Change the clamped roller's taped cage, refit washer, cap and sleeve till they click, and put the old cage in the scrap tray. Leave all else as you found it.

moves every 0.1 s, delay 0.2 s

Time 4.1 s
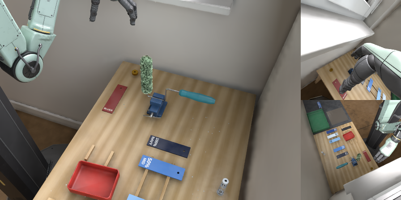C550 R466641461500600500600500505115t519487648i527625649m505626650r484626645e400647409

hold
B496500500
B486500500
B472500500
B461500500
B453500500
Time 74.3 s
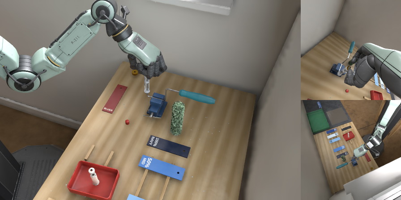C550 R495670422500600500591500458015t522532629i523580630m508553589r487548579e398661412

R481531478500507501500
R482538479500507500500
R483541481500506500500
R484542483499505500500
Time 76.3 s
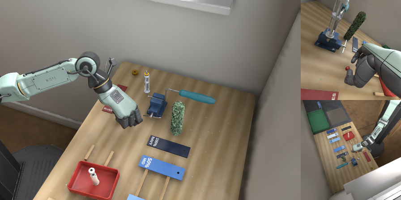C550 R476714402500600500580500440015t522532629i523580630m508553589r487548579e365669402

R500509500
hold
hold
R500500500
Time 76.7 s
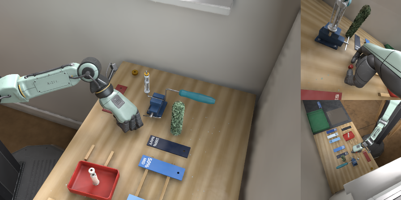C550 R476719402500600500580500440015t522532629i523580630m508553589r487548579e365669402

hold
Rt500501500i500498500
Rt500505500i501495500
hold
Ri501495500
Ri500495500
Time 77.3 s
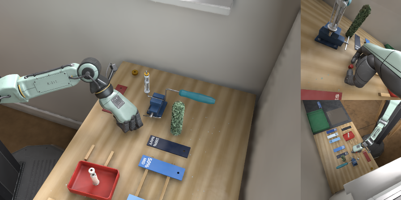C550 R476719402500600500580500440011t522535629i524577631m508553589r487548579e365669402

Rt500501500i500495500
Rt500502500i500495500
Rt500503500i501495500
Rt500499500i500498500
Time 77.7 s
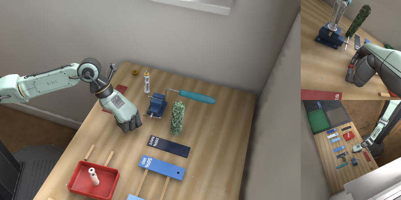C550 R476719402500600500580500440005t522538629i524571631m508553589r487548579e365669402

Rt500500499i500499499
Rt501503498i501497498m500500496r500500497
Rt501504498r500500496
R500499500t501505498i501496498m500500496
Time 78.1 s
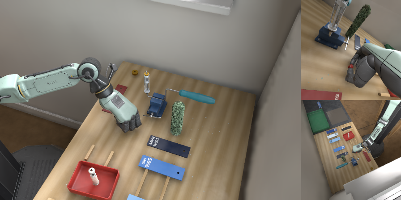C550 R476719402500600500580500440004t522538629i524569631m508553589r487548579e365669402

R500495500m500500496r500500497
R500489500m500500496r500500497
R501480501m500500496r500500497
R503471502499499500500t500504499m500500496r500501497
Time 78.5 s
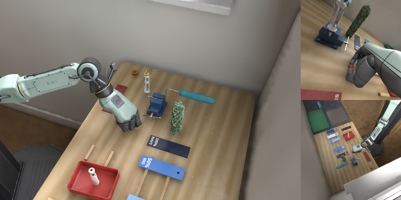C550 R476717402500600500580500440002t522539628i525569630m508553583r487549575e365669402

R506462506499498499500m500500496r500501497
R510456510499497499500
R514455512499496499500t501504499i500496499m500501497r500501497
R516456513499495499500
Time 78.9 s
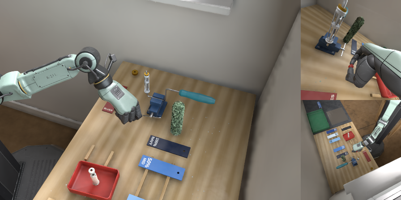C550 R478703403502600499581498442002t522539628i525569630m508553578r487549571e370669403

R517457515499494499500
R517457517499494499500r500502499
R517458519499494499500
R517462522499494499500
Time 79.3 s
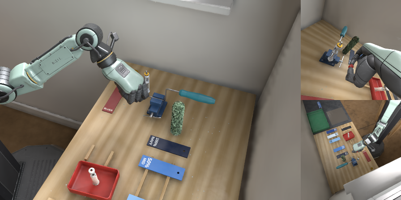C550 R486683410504600498586496448003t522539628i524569631m508554576r487550568e382666406

R516469523500494499500
R513478522500495499500
R509486517
R506492510500499499500
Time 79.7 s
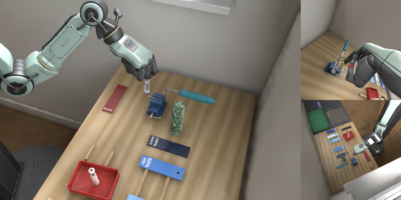C550 R493668419506600497590494456003t522539628i524568631m508554576r487552568e394662411

R503497505
hold
hold
hold
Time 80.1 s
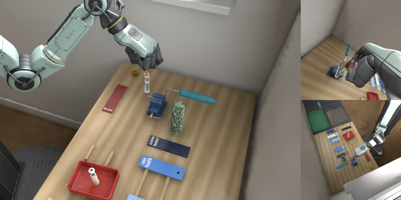C550 R495665423506600497590493458003t522539628i524568631m508554576r487552568e396661413

R501505499
R502510499
R501513499
R501514499
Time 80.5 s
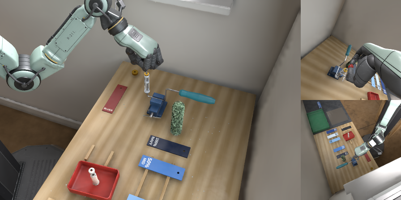C550 R495667423507600497590493458003t522539628i524568631m508554576r487552568e395662412

R500511500
R499507500
R500504500
hold
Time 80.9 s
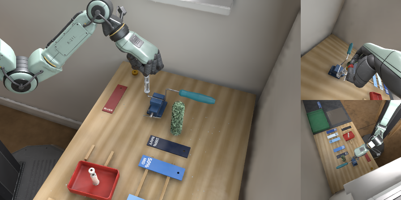C550 R495672423506600497590493458003t522539628i524568631m508554576r487552568e393663412

hold
hold
R500502500
R500505500
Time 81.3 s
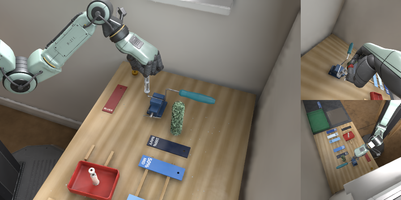C550 R496673423507600497590493458003t522539628i524568631m508554576r487552568e393663412

Ri501495497
hold
hold
Rt500502499i500498499
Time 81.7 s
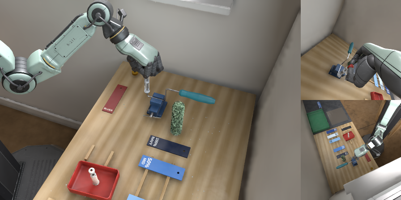C550 R496674423507600497590493458002t522539628i524568630m508554576r487552568e392663411

Rt500501500i500500501
Rt500499500i500501500
Ri500501500
Rt500499500
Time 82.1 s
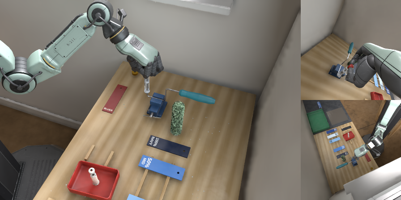C550 R496674423507600497590493458004t522539628i524569631m508554576r487552568e392663411

Rt500498500i500501500
Rt500494500i499506500m500500501r500500501
Rt501493500i499509499m500499506r500498505
Rt500497500m500500507r500499506
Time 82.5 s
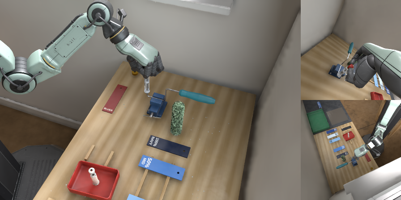C550 R496674423507600497590493458008t522536628i524571631m508554576r487552568e392663411

Rt500501500i499503500m500500507r500499506
R500497500t500503500m500500507r500499506
R500492500m500499506r500498505
R500483500r500498504
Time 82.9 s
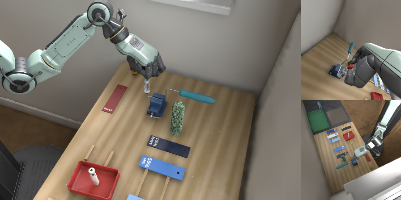C550 R496673423507600497590493458013t522533628i523578630m508553585r487550575e392663411

R499473500500499499500m500500502
R498472501499499499500
R498480501499500499500
R499489500
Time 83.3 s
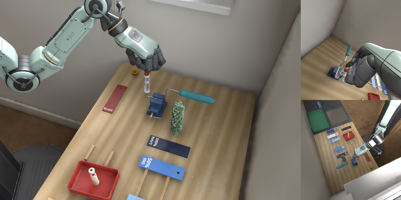C550 R495664423508600497591491459012t522534628i523578631m508553589r487548579e396661413

R499496500
hold
R500500500
hold
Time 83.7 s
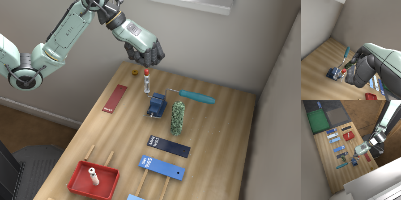C550 R495661423508600496590491458012t522534628i523578631m508553589r487548579e397661413

Rt504502502i500504502m499500502
Rt530517503i499524510m499499518r500499508
Rt551538494i500558507m497534554r498510539
Rt552557477i507577490m497597552r494559563
Rt527565463i509565476m499621516r492611538
Rt498555464i511534479m501591482r493609499
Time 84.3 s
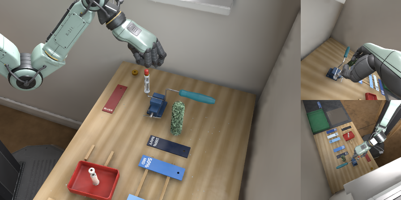C550 R495661423508600496590491458016t563558630i522620642m506566631r486550606e397661413

Rt486534476i507512489m501538479r497564477
Rt491512491i502499501m500507494
Rt496493506i493474522m499474516r500493505
Rt493475515i488434535m499417517r503442522
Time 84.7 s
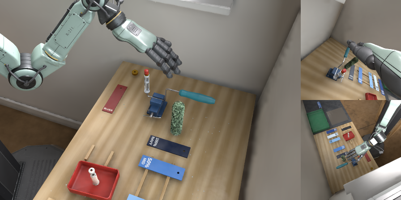C550 R495661423508600496590491458032t574622589i534670618m506677629r478667624e397661413

Rt481458516i491403527m502386477r507394496
Rt466448504i497416508m503410446r508400456
Rt466455494i501452497m504460447r505442441
Rt475472492
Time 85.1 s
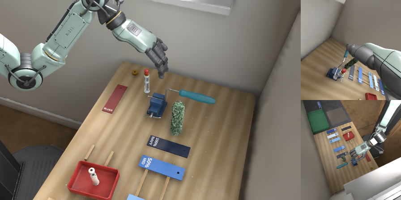C550 R495661423508600496590491458000t559592605i522590654m505571630r483580636e397661413

Rt487486495i500500499m500499492
Rt490492497i498508501r500500493
R500502500t491493497r500501495
R500505500t491492498
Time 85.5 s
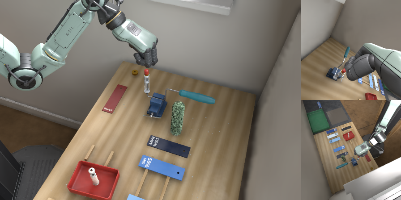C550 R495661423508600496590491458000t540561602i524550646m508552591r486547584e397661413

R500508500t492493498i498509502
R500510499t496496498i499502500
R500511499t496498497i499500500
R500510500i499503502
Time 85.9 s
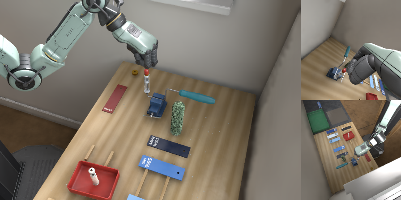C550 R495663423508600496590491458000t531554600i523557647m508553590r486548580e396662413

R500510501i500499501
R499511501i500499500
R498514501i500498500
R498517501t500501499
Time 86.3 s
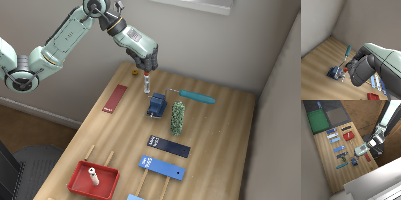C550 R495666423509599496590490458000t528552597i523559648m508553590r486548580e394662412

R498517502i500498500
Ri500500501
Ri500499500
Ri501497499
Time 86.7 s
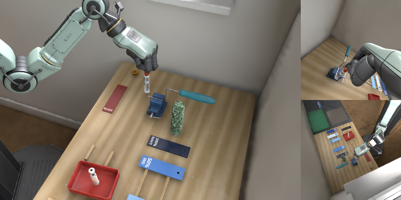C550 R495667423511599497590489458000t528553597i523558648m508553590r486548580e393662412

Ri501497499
R498514501i500498499
R498509502i500497499
R498499502i501495498
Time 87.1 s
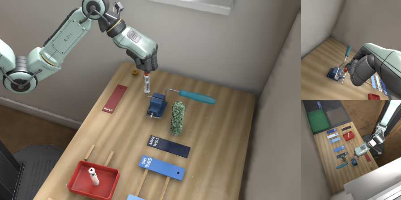C550 R495667423511599497590489458000t528553596i524556648m508553590r486548580e393662412

R498486501i501496498
R499478500i501494498
R500479500i499502501
R500488500i499504502
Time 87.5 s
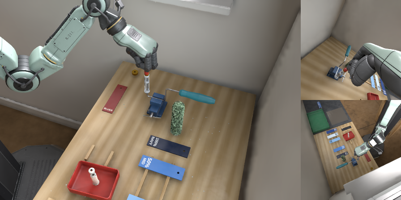C550 R495663423509600496590491458000t528553596i524553647m508553590r486548580e397661413

Ri499504501
R501499500
hold
Ri500502501
